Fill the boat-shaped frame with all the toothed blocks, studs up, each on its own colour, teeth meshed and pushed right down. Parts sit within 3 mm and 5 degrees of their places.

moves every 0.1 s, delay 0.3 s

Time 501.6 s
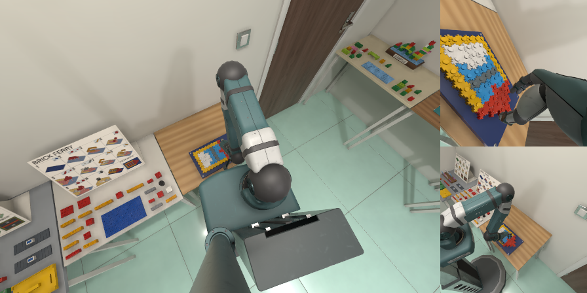C564 R512721353524594525436496577049t516517624i521575625m504587625e509594361

hold
Rt499492501i500505501m501500500
Rt499495500i500503500m500497500
Rt500498500i500501500
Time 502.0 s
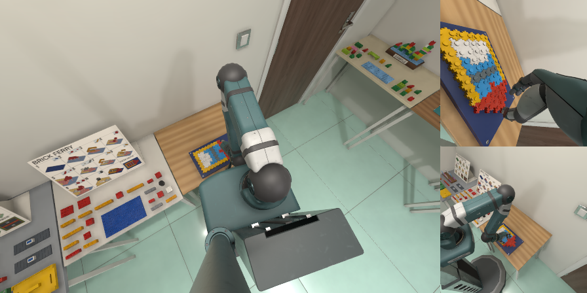C564 R513720353525592529434495575039t516523623i521574625m504582625e509594361

R501500500500500500500
hold
hold
hold
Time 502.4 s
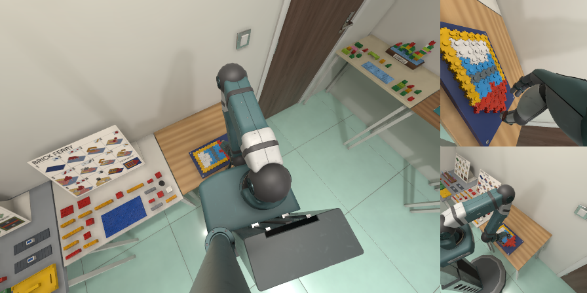C564 R513720353525593529434495575048t515516624i521578625m504579625e509594361

R494501508494500500500
R487503519487501499500
R479504531479501497500
R472504538473502495500
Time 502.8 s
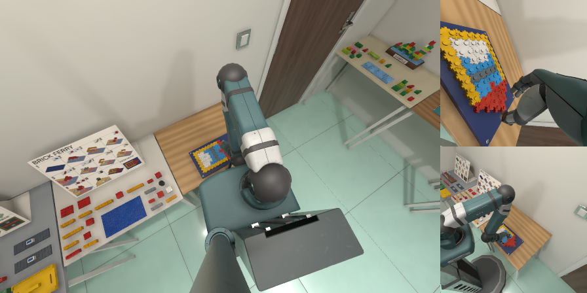C564 R512720354525593526434497575048t515515624i521578625m504578625e509592361

R468504543470504494500
R467505544469505493500
R467505544469505491500
R468506541471505490500
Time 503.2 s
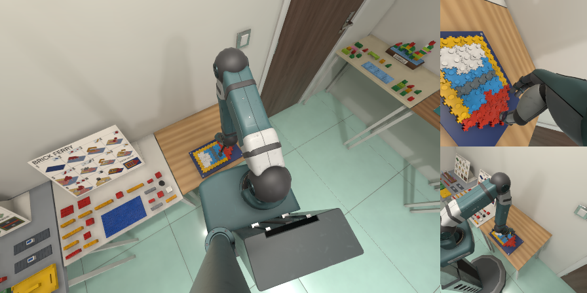C564 R502723368531595492437527573048t515515624i521578625m504578625e506576355

R471506538473506490500
R475506535477505490500
R480505529482504492500
R486503519488503494500
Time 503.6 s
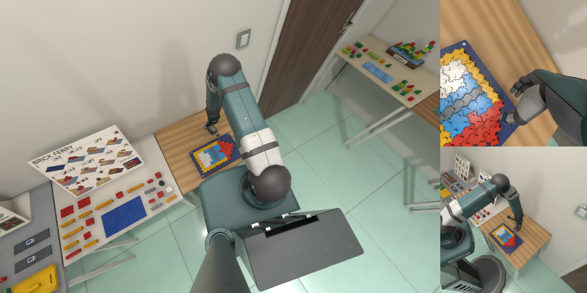C564 R489725384541577451449563558048t515515624i521578625m504578625e502588357

R493501509494502497500
hold
R501500501500500500500
hold
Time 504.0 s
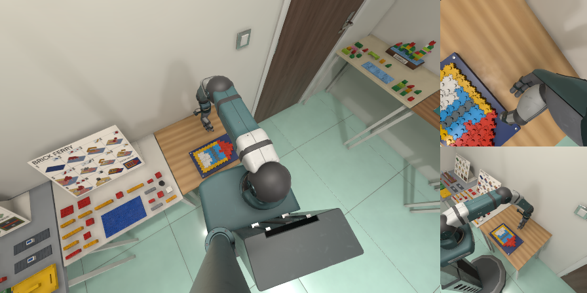C564 R483726392545562436458578546048t515515624i521578625m504578625e499606358

hold
hold
hold
hold
R505501489506497503500
